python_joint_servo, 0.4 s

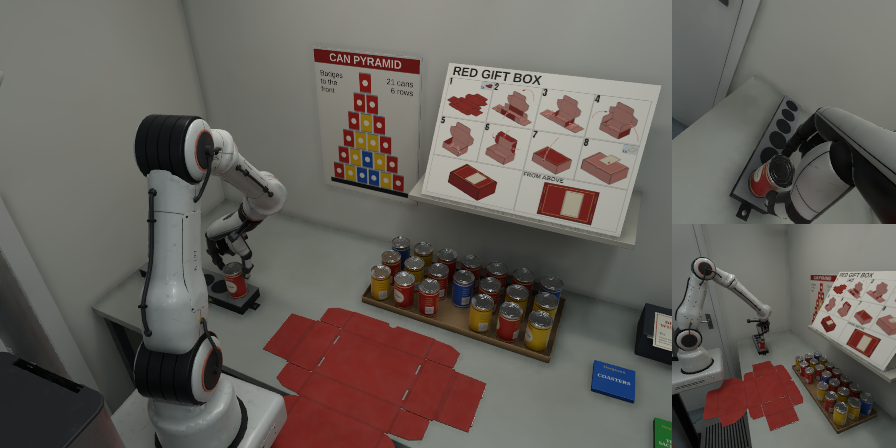R joints -12 19 118 40 53 -127, 498 234 120, -1 0 -100, 8 100 -1, 38, tips 20 26 176, 21 108 178, 9 63 92, -14 60 82, -31 58 74. Torso joints 525. Base. Camera -332 -517 1011, 72 38 -58, 42 -90 -6
arm.servo_j([-0.218, 0.335, 2.059, 0.695, 0.923, -2.210])
arm.gripper.move(0.038)
arm.move_thumb(0.020, 0.026, 0.176)
arm.move_index(0.021, 0.108, 0.178)
arm.move_middle(0.009, 0.063, 0.092)
arm.move_ring(-0.014, 0.060, 0.082)
arm.move_little(-0.031, 0.058, 0.074)
torso.move(0.525)
base.move(0.000, 0.000, 0.000)

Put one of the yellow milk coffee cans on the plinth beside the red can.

arm.servo_j([-0.211, 0.099, 2.173, 0.702, 0.761, -1.781])
arm.gripper.move(0.041)
arm.move_thumb(0.021, 0.023, 0.176)
arm.move_index(0.021, 0.110, 0.178)
arm.move_middle(0.009, 0.062, 0.104)
arm.move_ring(-0.014, 0.058, 0.091)
arm.move_little(-0.030, 0.057, 0.080)
